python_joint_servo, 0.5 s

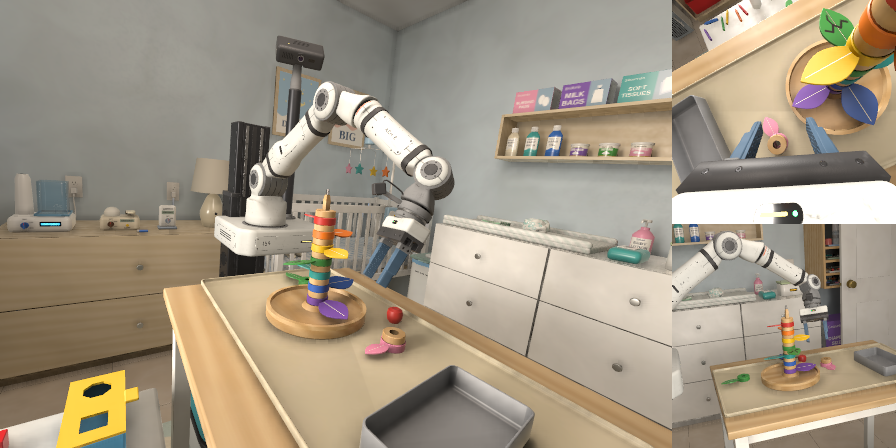R joints -5 50 74 -29 68 -47, 694 -44 137, -10 -47 -88, -92 38 -10, 62. Torso joints 487. Base. Camera 1093 -462 320, -78 60 -16, 59 80 10
arm.servo_j([-0.083, 0.867, 1.292, -0.511, 1.187, -0.826])
arm.gripper.move(0.062)
torso.move(0.487)
base.move(0.000, 0.000, 0.000)

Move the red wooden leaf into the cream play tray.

arm.servo_j([0.038, 0.693, 1.328, -0.203, 1.362, -0.389])
